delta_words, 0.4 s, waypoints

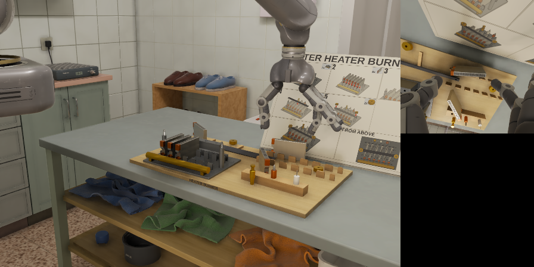R 240 279 1035, 0 100 -1, 93 -1 -38, 102, tips 0 -64 176, 30 125 157, 0 61 178, -30 124 157. Base. Camera 389, 0 28 96, 100 -1 0

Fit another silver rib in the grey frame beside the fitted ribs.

R right 5 down 6 away 1 cw 1 tipright 1 open 1t500499500i500499501m500500500r500500501 B500500500
